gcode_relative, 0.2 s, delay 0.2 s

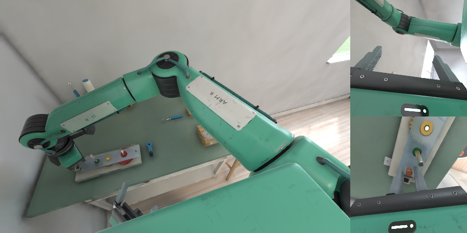R 424 251 52, 1 0 -100, -87 -50 -1, 22. L 239 56 97, 48 -52 70, -80 -59 11, 110. Base. Head -17 48. Camera 128 -21 546, 64 -20 -74, -29 -96 0

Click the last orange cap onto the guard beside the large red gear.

T1 G91 G1 X0.5 Y-0.8 Z26.1
